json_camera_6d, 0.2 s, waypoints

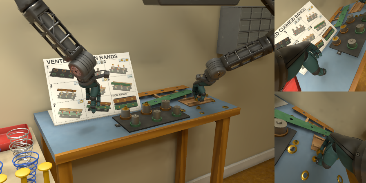R 305 46 1348, -1 94 35, -26 -34 91, 4, tips 17 32 106, 18 60 108, 7 43 70, -10 40 63. L -170 60 1073, 1 95 31, 0 31 -95, 51, tips 15 -14 125, 24 -80 125, 7 -80 125, -10 -40 66. Base. Camera 500, 0 -95 -31
{"right": {"position": [0.305, 0.046, 1.348], "rotation": [-0.966, 0.080, -0.244, -0.257, -0.338, 0.906], "gripper": 0.004, "thumb": [0.017, 0.032, 0.106], "index": [0.018, 0.060, 0.108], "middle": [0.007, 0.043, 0.070], "ring": [-0.010, 0.040, 0.063]}, "left": {"position": [-0.170, 0.060, 1.073], "rotation": [1.000, -0.009, -0.004, -0.002, 0.309, -0.951], "gripper": 0.051, "thumb": [0.015, -0.014, 0.125], "index": [0.024, -0.080, 0.125], "middle": [0.007, -0.080, 0.125], "ring": [-0.010, -0.040, 0.066]}, "base": [0.000, 0.000, 0.000]}

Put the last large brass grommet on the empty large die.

{"right": {"position": [0.251, 0.039, 1.335], "rotation": [-0.966, 0.078, -0.245, -0.257, -0.338, 0.906], "gripper": 0.003, "thumb": [0.017, 0.032, 0.105], "index": [0.018, 0.059, 0.107], "middle": [0.007, 0.043, 0.071], "ring": [-0.010, 0.040, 0.063]}, "left": {"position": [-0.170, 0.060, 1.073], "rotation": [1.000, -0.009, -0.005, -0.002, 0.309, -0.951], "gripper": 0.051, "thumb": [0.015, -0.013, 0.125], "index": [0.024, -0.080, 0.125], "middle": [0.007, -0.080, 0.125], "ring": [-0.010, -0.040, 0.065]}, "base": [0.000, 0.000, 0.000]}
